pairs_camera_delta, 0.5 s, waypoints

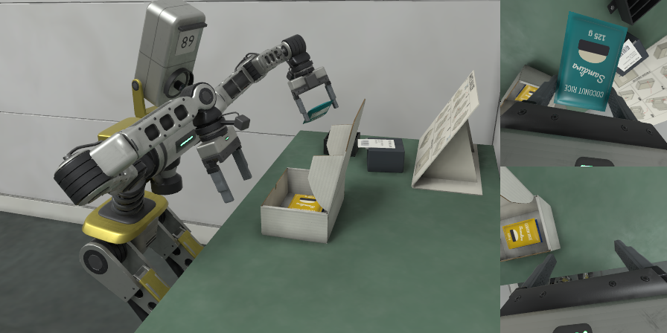R -28 41 1134, 39 89 25, -32 38 -87, 110. L 214 -169 1560, 41 90 14, 90 -42 11, 87. Base. Camera 661, -4 -92 -39

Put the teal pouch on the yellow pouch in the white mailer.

R: position x=+0 y=+0 z=+0 rotation rx=+0.1 ry=+0.0 rz=+0.0 | L: position x=-61 y=+89 z=-144 rotation rx=+24.8 ry=+11.1 rz=+14.4 grip=-5 | base forward=+0 left=+0 turn_left=+0.0
